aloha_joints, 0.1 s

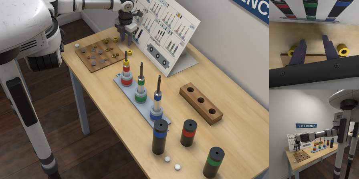R joints -73 81 102 85 98 77 152, 726 280 24, 0 0 -100, 24 -97 0, 38. Torso joints 663. Base. Camera 67 -784 1074, 37 55 -75, 83 -55 0
[-1.273, 1.415, 1.778, 1.479, 1.708, 1.352, 2.659, 0.35, 0.663, 0.000, 0.000, 0.000]

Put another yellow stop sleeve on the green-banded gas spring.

[-1.279, 1.427, 1.763, 1.492, 1.699, 1.370, 2.656, 0.35, 0.663, 0.000, 0.000, 0.000]
